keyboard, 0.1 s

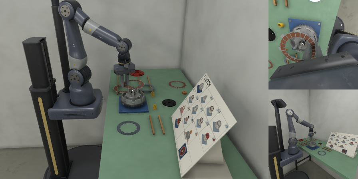R -57 506 1097, -1 100 0, -90 -1 -44, 15. Base. Camera 653, 0 44 90, 100 0 0

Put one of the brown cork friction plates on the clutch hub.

> f3 x15
